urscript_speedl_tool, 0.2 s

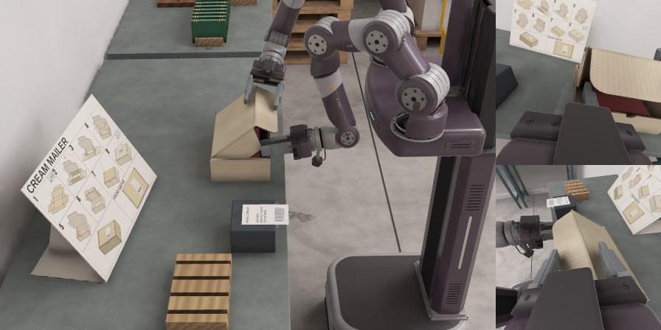R 10 926 1596, -23 46 -86, -97 -14 19, 75. L 19 993 1459, -98 18 1, 1 0 100, 20. Base. Camera 1103, -2 58 81, 100 3 0

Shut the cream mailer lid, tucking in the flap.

speedl(in_tool([-0.036, 0.001, 0.017, 0.01, 0.03, -0.85]), a=5) # right
rq_move(83) # right
speedl(in_tool([0.028, -0.166, -0.022, -0.03, -0.02, -0.07]), a=5) # left
rq_move(191) # left
set_base([0.000, 0.000, 0.00])
